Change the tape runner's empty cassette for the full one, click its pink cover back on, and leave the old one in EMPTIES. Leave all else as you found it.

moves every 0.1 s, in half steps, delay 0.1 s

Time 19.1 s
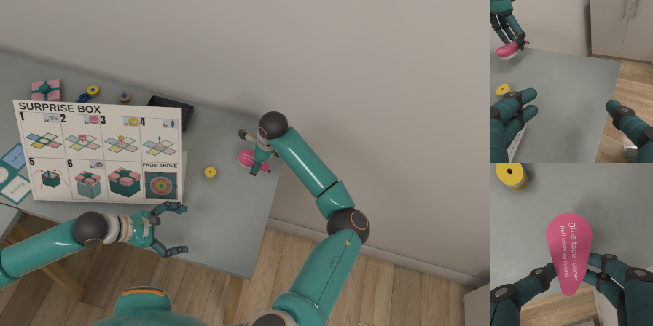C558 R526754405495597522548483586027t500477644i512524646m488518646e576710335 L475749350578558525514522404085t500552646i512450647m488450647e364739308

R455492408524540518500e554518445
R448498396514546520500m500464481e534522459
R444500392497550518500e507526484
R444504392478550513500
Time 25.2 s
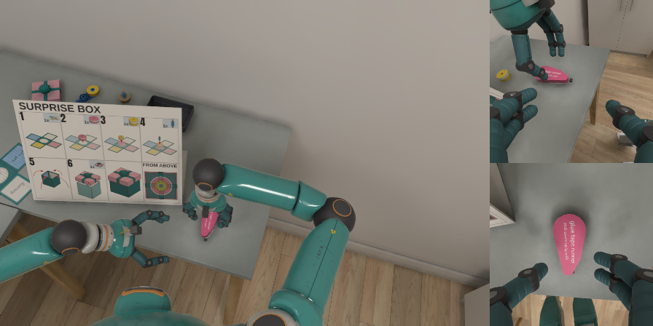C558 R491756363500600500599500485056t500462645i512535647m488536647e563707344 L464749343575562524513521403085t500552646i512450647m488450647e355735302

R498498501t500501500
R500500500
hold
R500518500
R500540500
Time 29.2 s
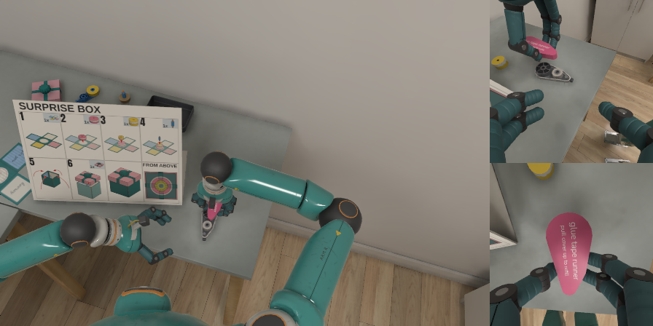C558 R499753376498599512599504485027t500477645i512524646m488519646e571703340 L469750348567571521530500404059t500539638i512463640m488463638e366735313

R570482608542500508500 L538512538448446519500i500503493m500504494
R569482606547500509500 L540512537452444521500i500502497
R569482606553500511500 L540512537455440522500t500499498e596480550
R559484593549500508500 L539512535459438521500t500498497
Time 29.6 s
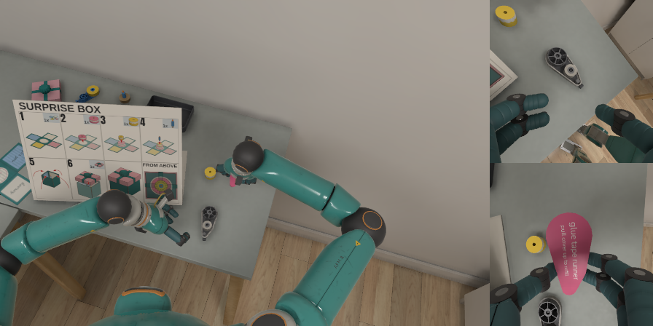C558 R514749401492590543598515488027t500477645i512524646m488519646e582701332 L477753356547587515567475430050t500536633i512468631m488469631e386730326

R546488571539500507500 L539512535462436522500t500497496
R527494542524500505500 L538514538467436524500t500497501i500502500m500502500
L540514537471434526500t500502502i500500501m500500501
R499500503503500501500 L539514535477432528500t500500501i500501500m500501500
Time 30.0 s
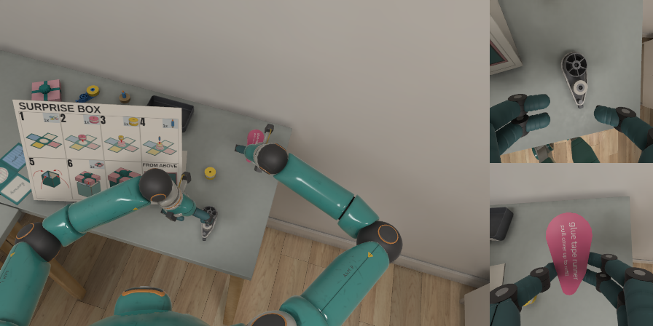C558 R523746414488577562598521493027t500477645i512524646m488519646e585702328 L485757364525597507595477477046t500533631i512470630m488470630e407723333

L537514536481434527500t500499498i500499500m500499500e605462506
L533512532486442524500
L526510524491454519500
L514506515495472512500
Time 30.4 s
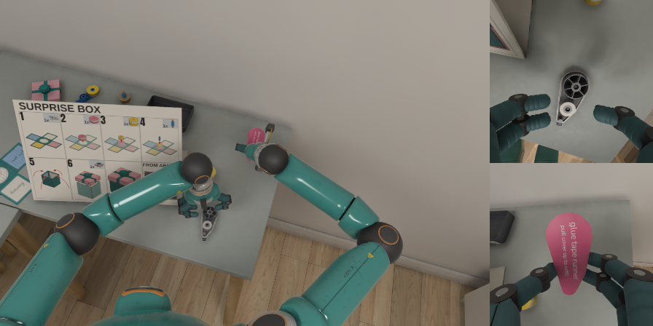C558 R523746415488577563597521493027t500477645i512524646m488519646e585702327 L492759371503600501597496525046t500532630i512469631m488469630e428714333

hold
hold
L500500500
hold
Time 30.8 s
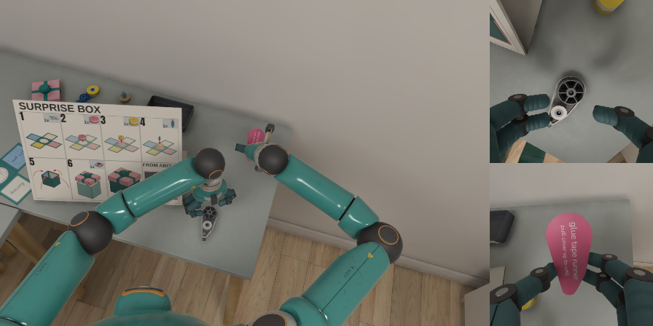C558 R522746414488577563597521493027t500477645i512524646m488519646e585702328 L493760372500600500595500533046t500532630i512469631m488469630e430713333

L500500500500500500500
L501500502
hold
hold
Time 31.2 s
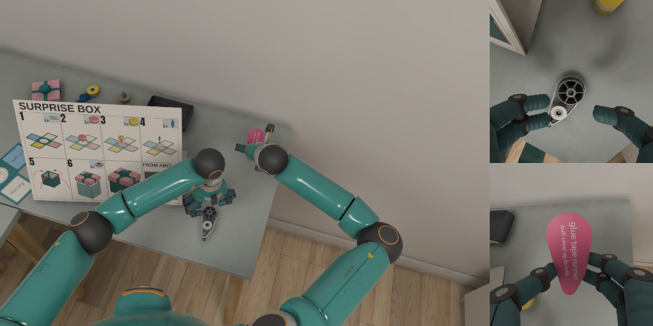C558 R522746414488577563597521493027t500477645i512524646m488519646e585702327 L493760372500600500595500533046t500532630i512469631m488469630e430713333

L498524501
L497546502
L497552502500502500500
L498542501
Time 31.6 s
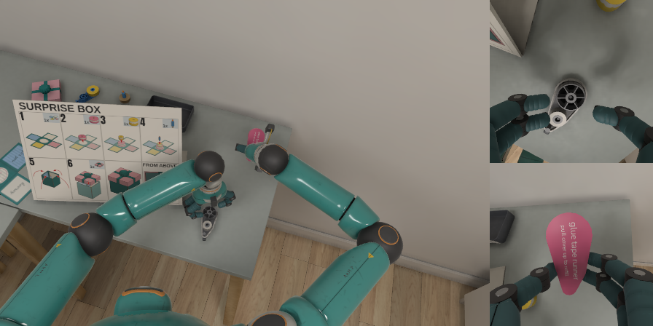C558 R522746414488577563597521493027t500477645i512524646m488519646e585702327 L492766372500600500595500533046t500532630i512469631m488469630e430716332

L500522500
L500508500
hold
hold
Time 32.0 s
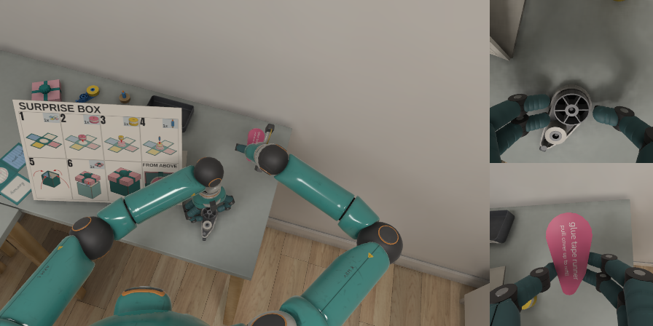C558 R522746414488577563597521493027t500477645i512524646m488519646e585702327 L492770373500600500595500532046t500532630i512469631m488469630e430718332

hold
Rt500533484m500473487
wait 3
Lt500497500i500505500m500505500
hold
Lt500494500i500505500m500505500
Lt500495500i500505500m500505500
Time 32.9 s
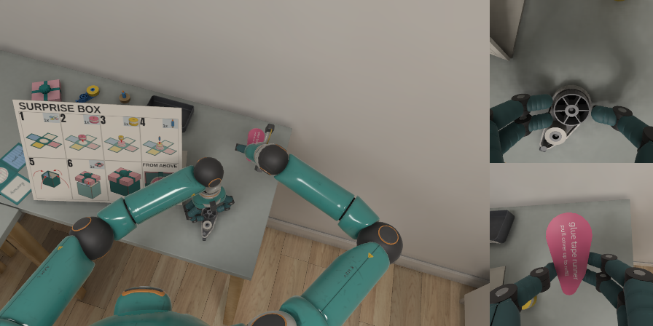C558 R522746414488577563597521493027t500477645i512524646m488519646e585702327 L492770373500600500595500532039t500529630i512473631m488473630e430718332

Lt500496500i500505500m500505500
Lt500497500i500505500m500505500
Lt500502500i500500499m500505500
Lt500501499i500501499m500501500
L500500500t500497498i500503499m500501499
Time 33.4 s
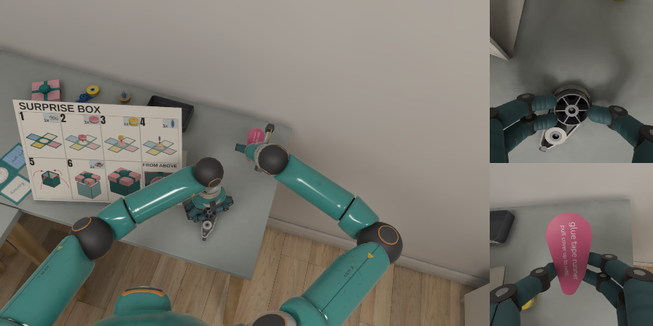C558 R522746414488577563597521493027t500477645i512524646m488519646e585702327 L492770373500600500595500532033t500528630i512476630m488479631e430718332

Lt500495498i500504499m500501499
Lt500497499i500502500m500500499
Li500502499m500501499
Lt500497499i500503499m500502499
hold
L499486498t500495499i500505499m500504500
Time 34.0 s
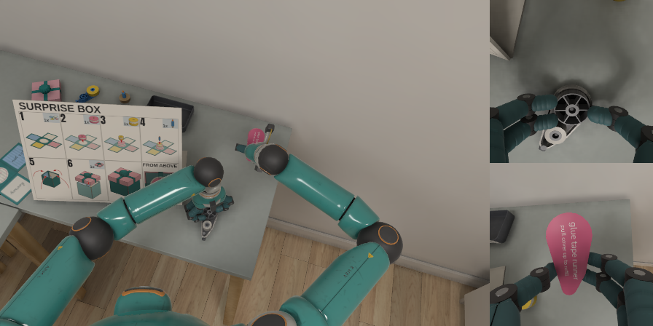C558 R522746414488577563597521493027t500477645i512524646m488519646e585702327 L492770373500600500595500532031t500526629i512477630m488478630e430718332

Ri500470487 L499458494m500504499
L490434492502500499500
L475420489505500497500t500494498i500505499m500504499e457472521
L460416486510500497500e428456528
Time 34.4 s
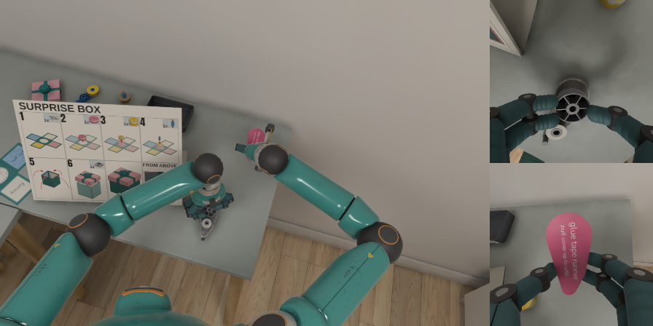C558 R522746414488577563597521493027t500477645i512524646m488518646e585702327 L491760371501600501595499532030t500526630i512478630m488479630e425713335

L446414483513500495500i500505498e410440529
L435412480515500494500i500506498e396424524
L424410477517500493500t500493496m500505498e389418512
L417412477519500493500t500492496e386418499
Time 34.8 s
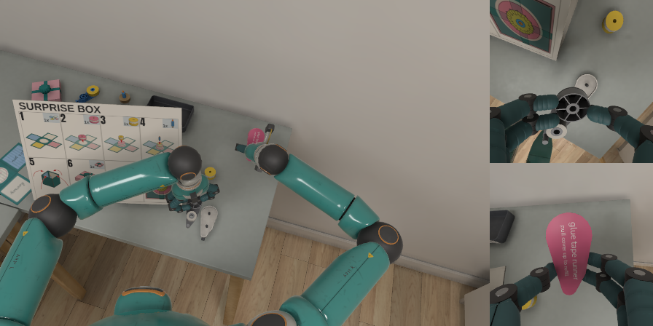C558 R522746414488577563597521493027t500477645i512524646m488518646e585702328 L478741368505599513595491531030t500526630i512478631m488480631e403698340

L412410477519500493500e390426486
L411412475518500492500e396446477
L412410477520500491500
L411412478519500493500
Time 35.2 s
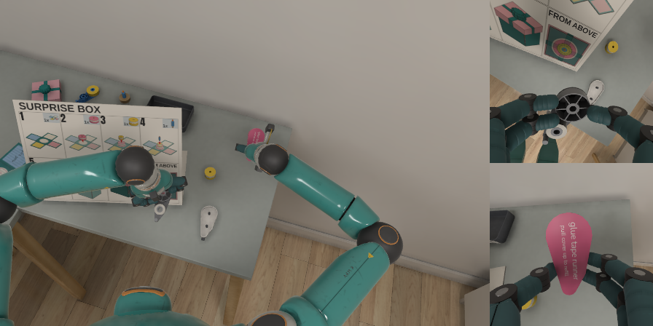C558 R522746414488577563597521493027t500477645i512524646m488518646e585703328 L459721363511595528594480529030t500526630i512478631m488480631e379685335

L413408479519500493500
L413412479521500492500
L413414479521500492500
L423424480517500493500
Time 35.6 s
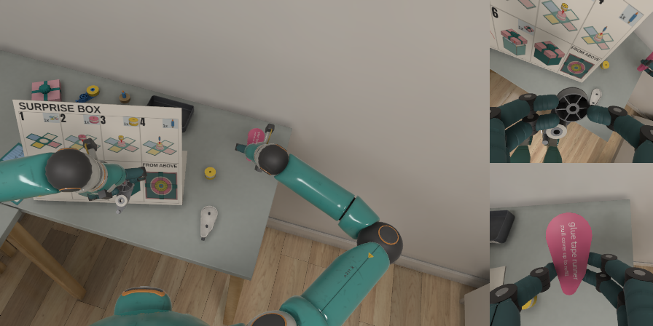C558 R522746414488577563597521493027t500477645i512524646m488518646e585703328 L440701358517589543592470525030t500526630i512478631m488480631e360678323

L440438484513500495500
L464462491508500498500t500494497m500504499
L486484496i500505498m500503499
hold
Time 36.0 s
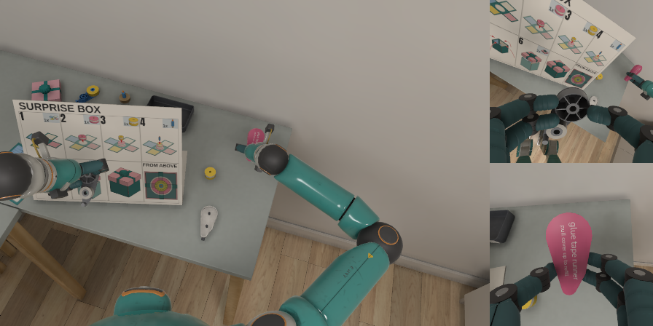C558 R522746414488577563597521493027t500477645i512524646m488518646e585703328 L429690355520584550591465522030t500526630i512478631m488480631e352675316

hold
hold
Le495488491
Le486464476
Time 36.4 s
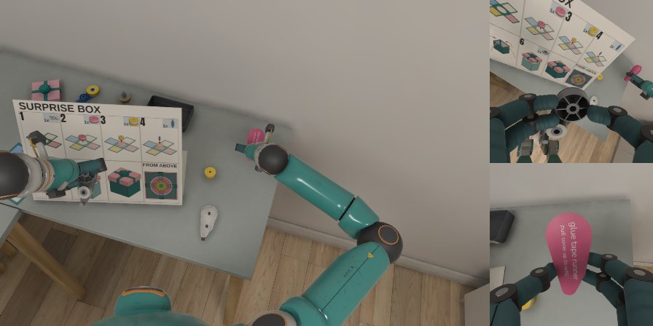C558 R522746414488577563597521493027t500477645i512524646m488518646e585702328 L429690356520584550591465522030t500526630i512478631m488480631e352674315

Le483446463
L500500500e485448462
Le488450463
Le494452466
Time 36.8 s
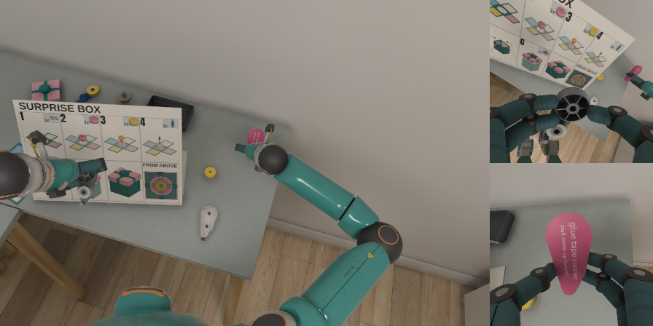C558 R522746414488577563597521493027t500477645i512524646m488518646e585702327 L429689356520584550591465523030t500526630i512478631m488480631e349662307

Le496452465
L502498499e500454468
Le501458469
Le502460471
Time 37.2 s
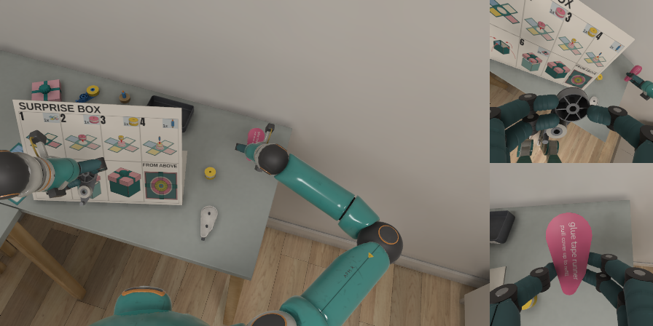C558 R522746414488577563597521493027t500477645i512524646m488518646e585703328 L429690356520584550591465523030t500526630i512478631m488480631e348653301

Le505456469
Rt500532485e500498500 Le506462471
Le509462472
L500504500500500500500e511466475
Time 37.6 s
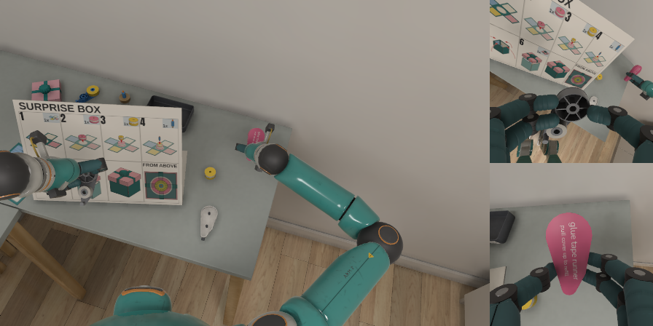C558 R522746414488577563597521493027t500477645i512524646m488518646e585702328 L429690356520584550591465523030t500526630i512478631m488480631e350644294

Le513462471
Le513466474
hold
hold
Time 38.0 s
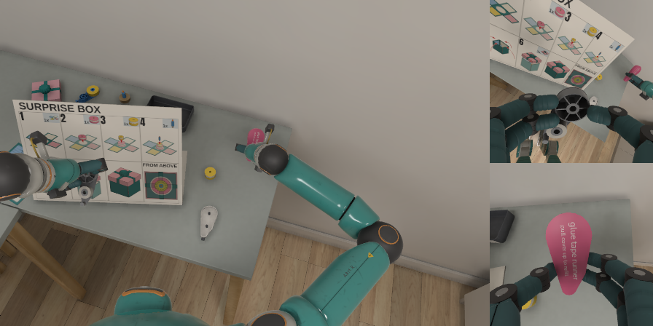C558 R522746414488577563597521493027t500477645i512524646m488518646e586702328 L429690356520584551591465522030t500526630i512478631m488480631e352638289

hold
hold
hold
B500500499
B501502494
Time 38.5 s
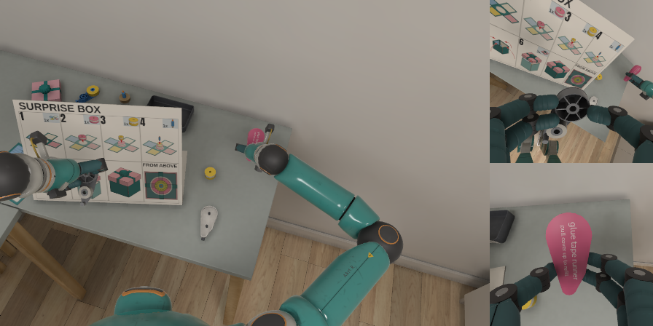C558 R522746414488577563597521493027t500477645i512524646m488518646e586702328 L429690356520584551591465522030t500526630i512478631m488480631e352638289

B503505484
B505508474
B506510465
R500500500 B508513456
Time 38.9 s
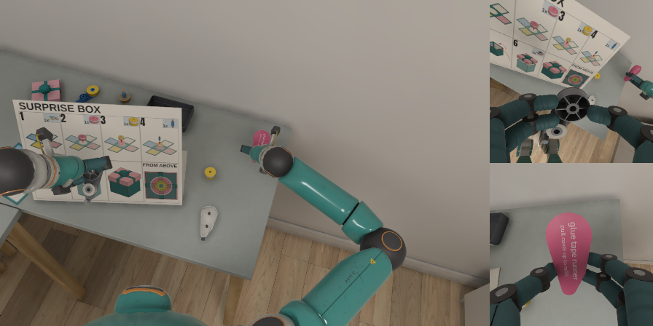C558 R529746412491577564597521487027t500477645i512524646m488518646e587702320 L432690359523584549592465517030t500526630i512478631m488480631e352638299

B510516448
B511518441
B512519435
B513520429
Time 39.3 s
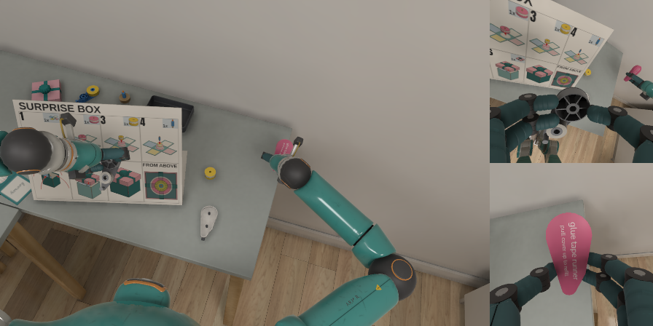C558 R546746403502577564593521471027t500477645i512524646m488518646e589702302 L442690367531584545594465502030t500526630i512478631m488480631e353638323

B514521425
B514522423
B515523422
B515523421
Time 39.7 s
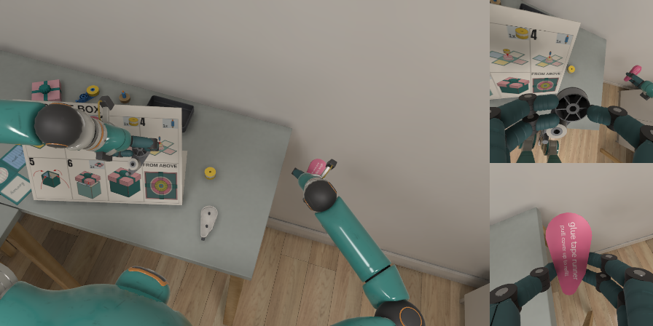C558 R568746386517577562584521451027t500477645i512524646m488518646e586702278 L459690375540584537592465480030t500526630i512478631m488480631e362638354

B515523422
B515522423
B514521427
B513520432
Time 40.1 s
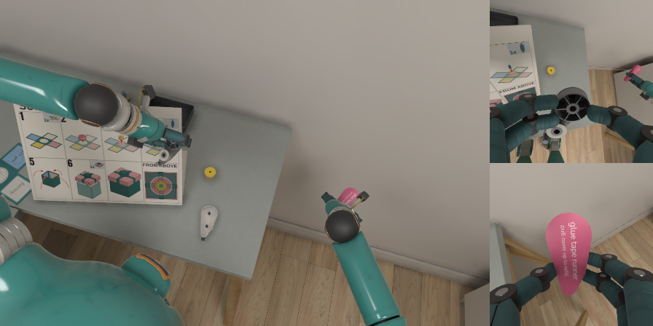C558 R586746365531577556570521432027t500477645i512524646m488518646e577702255 L477690380548584526584465459030t500526630i512478631m488480631e377638382

B511518438
B510516444
B509514451
B507512460
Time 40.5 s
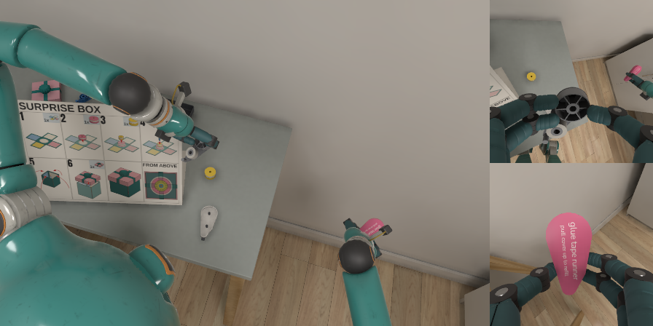C558 R596746345541577550556521420027t500477645i512524646m488518646e568702240 L491690380552584517575465444030t500526630i512478631m488480631e393638399

B505510469
B504507478
B502503488
hold
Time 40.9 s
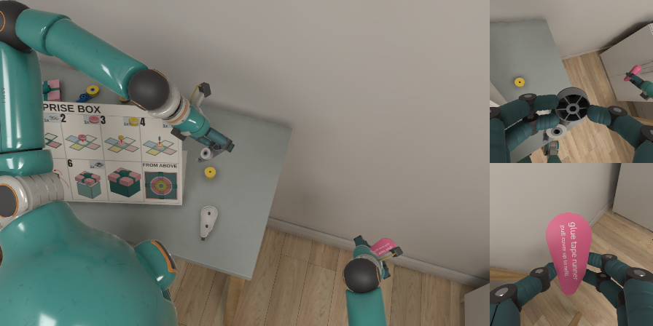C558 R599746336545577546549521416027t500477645i512524646m488518646e563702234 L498690380553584512570465438030t500526630i512478631m488480631e400638406

hold
hold
hold
hold
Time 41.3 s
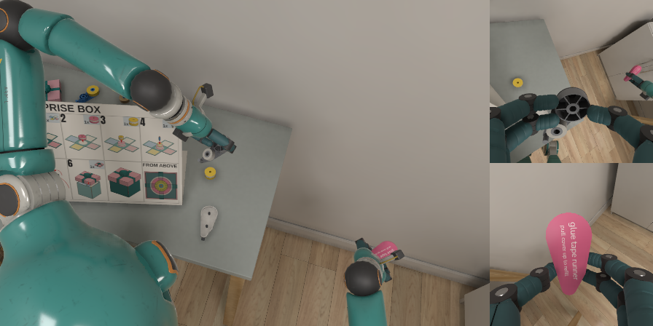C558 R599746335545577546549521416027t500477645i512524646m488518646e563702234 L498690379553584512570465438030t500526630i512478631m488480631e400638405

hold
hold
L505510529503498505500
L514520564507498512500
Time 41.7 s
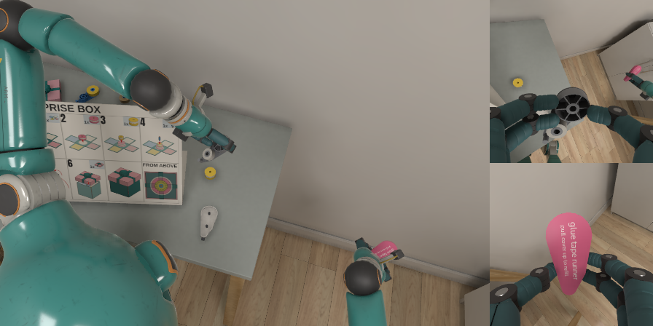C558 R599746335545577546549521416027t500477645i512524646m488518646e563702234 L498690382552585513571466438030t500526630i512478631m488480631e400638406

L521530592511498519500
L525536610513496522500
L523542619513496522500i500506498m500504498e542512508
L517544620513496522500t500493497
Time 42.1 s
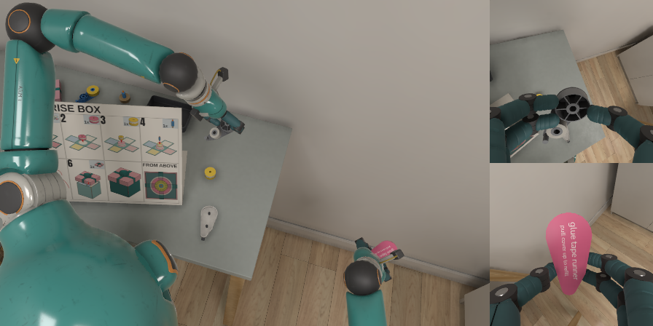C558 R599746335545577546549521416027t500477645i512524646m488518646e563702234 L503698405537590521576484437030t500526630i512478631m488480631e408641409

L500548616510496522500m500505498
L482558612508496521500i500506497
L460564602506498518500
L443568589502498515500t500495497i500505498m500503499e478528518
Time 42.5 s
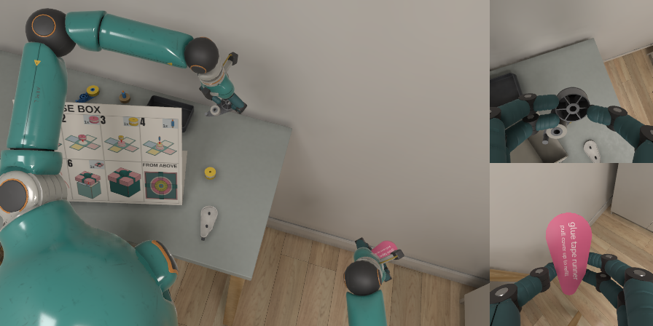C558 R599746335545577546549521416027t500477645i512524646m488518646e563702234 L499711429522594527579500438030t500526630i512479630m488480631e411648412

L428568575498498513500
L417570565495500512500
L410570560494500510500
L409572558493500508500
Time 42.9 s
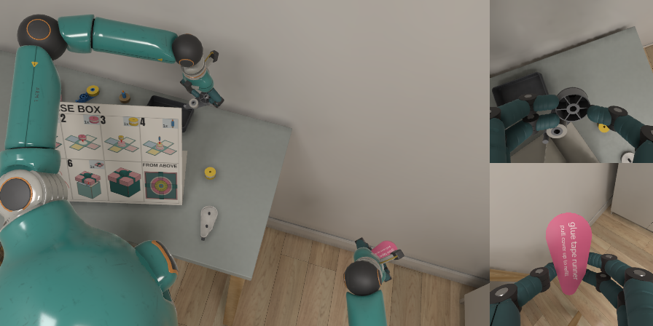C558 R599746335545577546549521416027t500477645i512524646m488518646e563702234 L481726444513596524579505438030t500526630i512479630m488480631e401655416

L413572553493500508500e453528507
L418570550493500508500e463524503
L427570545495500507500
L435570540495500507500
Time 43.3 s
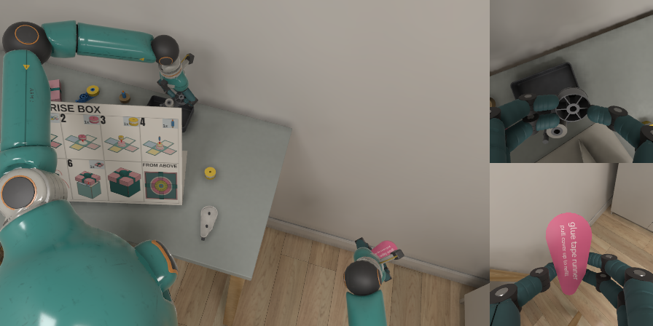C558 R599746335545577546549521416027t500477645i512524646m488518646e563702234 L462742455507598519578507438030t500526630i512479630m488480631e392661417

L454564529
L473554518499500503500
L488532507
hold
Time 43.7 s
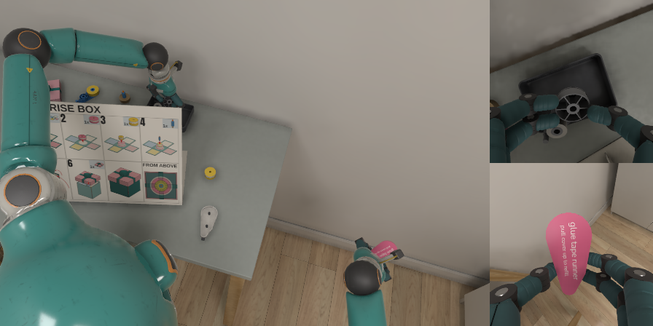C558 R599746335545577546549521416027t500477645i512524646m488518646e563702234 L455754460504598517578508438030t500526630i512479630m488480631e391666418

hold
L500500500
L498504501
L494518501500502500500
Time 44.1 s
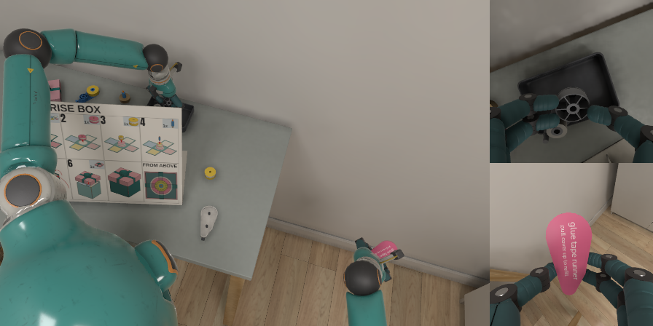C558 R599746335545577546549521416027t500477645i512524646m488518646e563702234 L455754459504598517578508438030t500526630i512479630m488480631e391666418

Ri500470486 L488532503
L490540503
L497542502
L500540500
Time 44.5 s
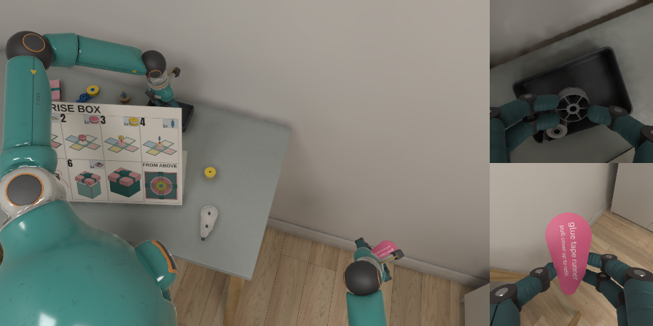C558 R599746335545577546549521416027t500477645i512524646m488518646e563702234 L453762460504598517577508437030t500526630i512479630m488480631e392669419

L500534500e514506504
L500520500
L500504500499500498500
hold
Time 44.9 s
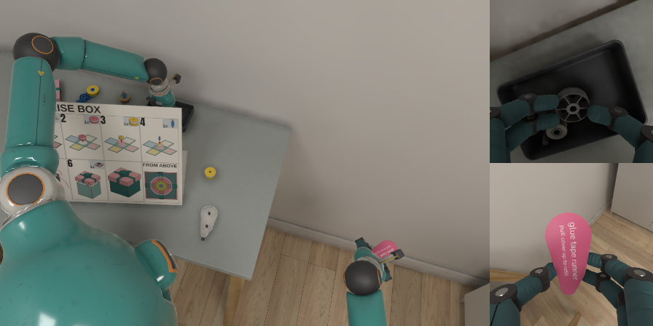C558 R599746335545577546549521416027t500477645i512524646m488518646e563702234 L453767460505598517577507437030t500526630i512479630m488480631e394670420

hold
Lt500496498i500503499m500502499
Lt500499500i500501500m500501500
Lt500501500i500499500m500499500
Lt500502500i500498500m500498500
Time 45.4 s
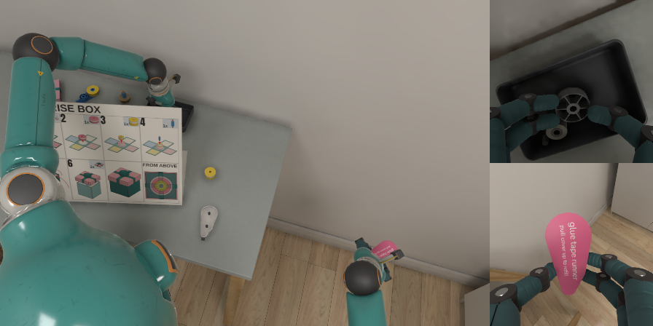C558 R599746335545577546549521416027t500477645i512524646m488518646e563702234 L453767460505598517577507437030t500526630i512478630m488480631e394670420

Lt500504500i500496500m500496500
Lt500505500i500495500m500494500
Lt500505499i500492500m500491500
Li500494500
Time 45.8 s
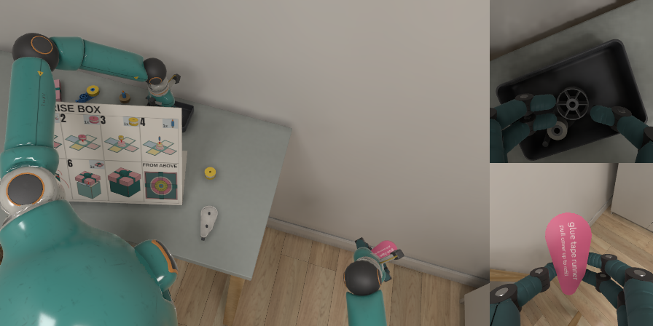C558 R599746335545577546549521416027t500477645i512524646m488518646e563702234 L453767460505598517577507437040t500531630i512473631m488474631e394670420

L500496500
L500474500
L498446501
L486430504499502503500t500499500
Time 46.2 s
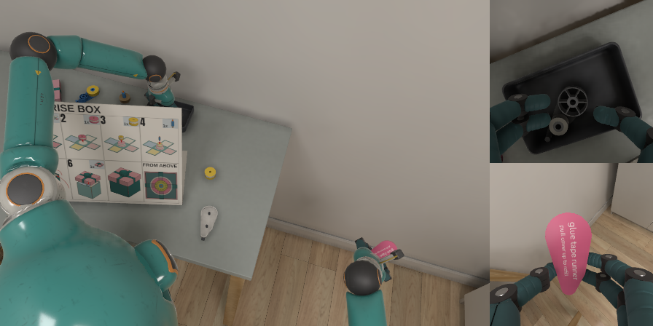C558 R599746335545577546549521416027t500477645i512524646m488518646e563702234 L453761460505598517577507437047t500533629i512469631m488469631e391668419

L468426505500506504500
L441434509502512508500
L412446516502516511500
L395462522501518513500
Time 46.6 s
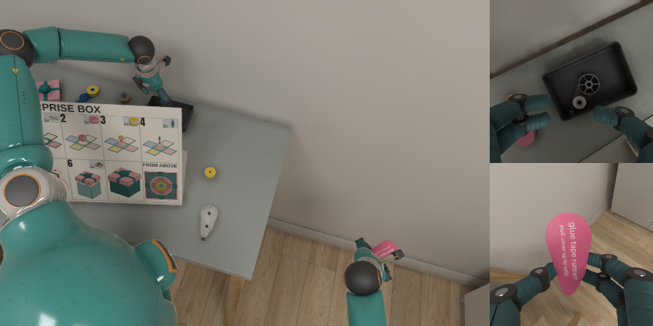C558 R599746335545577546549521416027t500477645i512524646m488518646e563702234 L440746462501598517572511431046t500532629i512469631m488469631e379665415

L385474525499522514500
L381488530496524514500
L381500535493524511500
L384516543489526504500
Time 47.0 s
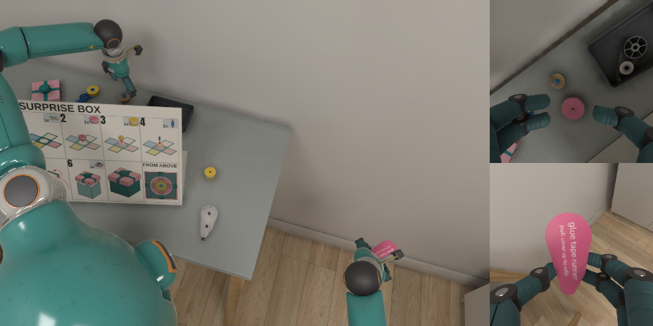C558 R599746335545577546549521416027t500477645i512524646m488518646e563702234 L414743468495599515557515419046t500532629i512469631m488469631e366667409

L389528551484528500500
L402542550483528498500
L418552546486526496500
L443554533491518496500
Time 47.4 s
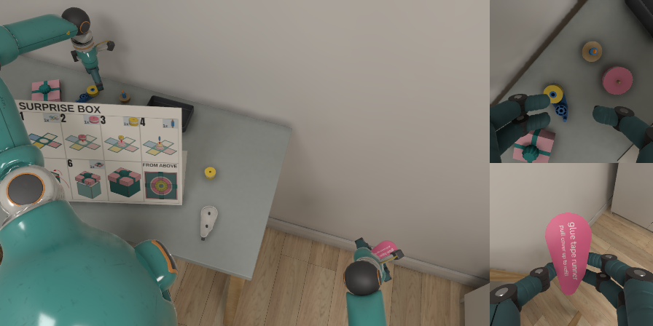C558 R599746335545577546549521416027t500477645i512524646m488518646e563702234 L392752478499600503540503409046t500532629i512469631m488469631e367670411

L467550519495510499500
L486530508
L497510502500502500500
hold
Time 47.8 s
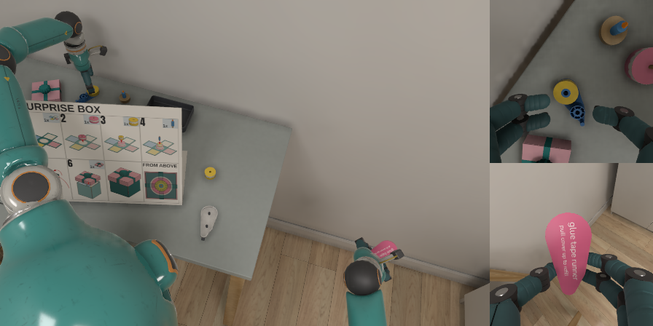C558 R599746335545577546549521416027t500477645i512524646m488518646e563702234 L388759481500600500536500407046t500532629i512469631m488469631e371672413

hold
L499518505t500502501i500498501m500498501
L497536511
L496542509500502500500
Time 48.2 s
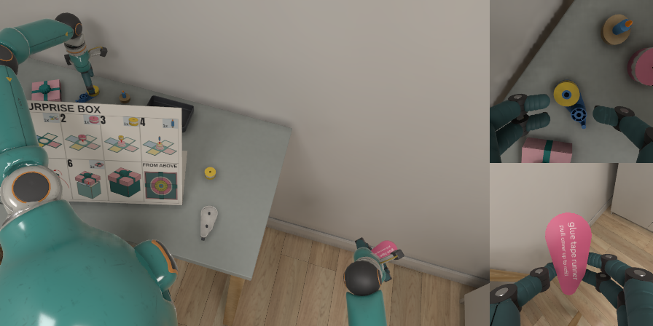C558 R599746335545577546549521416027t500477645i512524646m488518646e563702234 L388762482500600500536500407048t500533630i512468631m488468631e373674415

L497540506
L499536503
L501530502e518510511
L501518502
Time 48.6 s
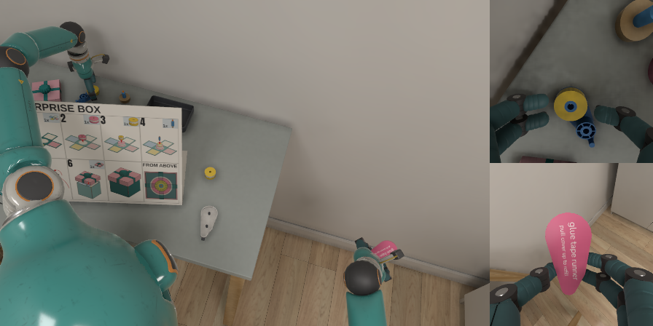C558 R599746335545577546549521416027t500477645i512524646m488518646e563702234 L387770483500600500535500406049t500534630i512468632m488468632e377678417

hold
hold
L499500498
hold
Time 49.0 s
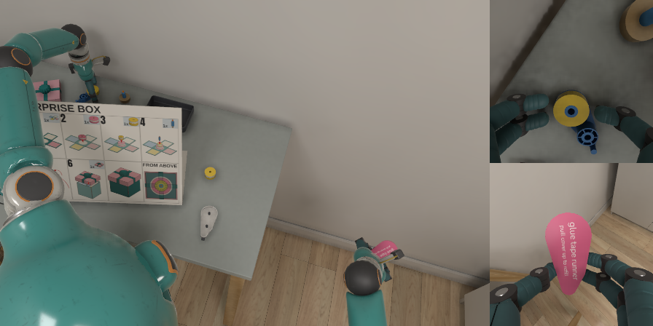C558 R599746335545577546549521416027t500477645i512524646m488518646e563702234 L387771483500600500535500406049t500534630i512468632m488468632e377678417

Lt500496499i500504499m500504499
Lt500495499i500505499m500505499
hold
Lt500494500i500505500m500505500
Lt500494500i500505500m500505500
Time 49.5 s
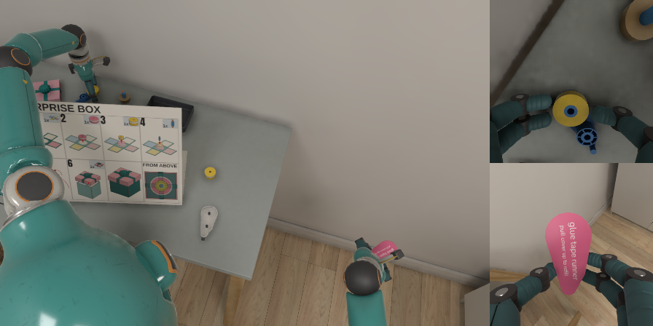C558 R599746335545577546549521416027t500477645i512524646m488518646e563702234 L387771483500600500535500406040t500529629i512472631m488472631e377678417

Li500505500m500505500
Li500505500m500505500
Lt500503500i500505500m500500499
Lt500501499i500501499m500502499
